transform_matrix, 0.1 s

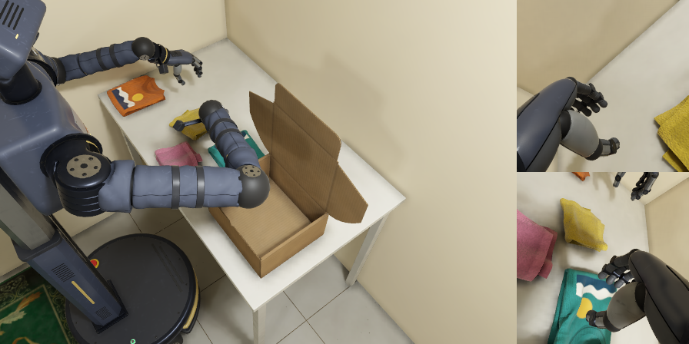R 482 -12 910, 11 -14 -98, 38 92 -8, 52, tips 15 14 125, 21 80 126, 4 80 126, -12 80 122, -27 83 109. L 556 295 903, 17 -1 -98, -98 9 -17, 50, tips 15 -14 125, 21 -79 125, 4 -79 125, -13 -80 122, -28 -82 109. Base. Camera 79 -804 1933, 34 48 -81, 81 -58 0
right matrix: -0.919 0.378 0.112 0.482 0.363 0.922 -0.135 -0.012 -0.154 -0.084 -0.984 0.910; gripper: 0.052; thumb: 0.015 0.014 0.125; index: 0.021 0.080 0.126; middle: 0.004 0.080 0.126; ring: -0.012 0.080 0.122; little: -0.027 0.083 0.109
left matrix: -0.087 -0.981 0.174 0.556 -0.996 0.087 -0.008 0.295 -0.007 -0.174 -0.985 0.903; gripper: 0.050; thumb: 0.015 -0.014 0.125; index: 0.021 -0.079 0.125; middle: 0.004 -0.079 0.125; ring: -0.013 -0.080 0.122; little: -0.028 -0.082 0.109
base: 0.000 0.000 0.000

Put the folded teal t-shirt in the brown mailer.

right matrix: -0.950 0.274 0.148 0.497 0.254 0.958 -0.136 0.006 -0.179 -0.091 -0.980 0.894; ring: -0.012 0.081 0.122
left gripper: 0.051; index: 0.021 -0.080 0.125; ring: -0.013 -0.079 0.121
